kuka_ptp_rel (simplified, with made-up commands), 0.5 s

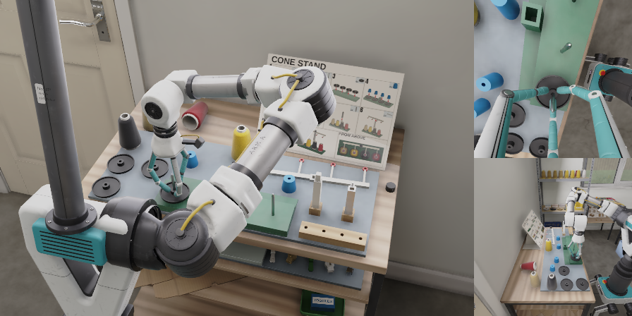R joints 124 28 -111 113 -76 73 99, 446 -13 57, 0 1 -100, -94 34 0, 20, tips 0 -17 199, 14 8 200, -14 8 200. Torso joints 195. Base. Camera -488 -485 1103, 70 22 -68, 26 -96 -4

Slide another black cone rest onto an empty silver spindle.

PTP_REL {A1 4.97, A2 -2.27, A3 5.53, A4 -3.95, A5 7.71, A6 6.24, A7 -1.19}
GRIP(39.6)
SET_thumb({thumb_x 0.0, thumb_y -8.5, thumb_z 0.0})
SET_index({index_x 7.7, index_y 4.7, index_z 0.1})
SET_middle({middle_x -8.4, middle_y 4.9, middle_z 0.1})
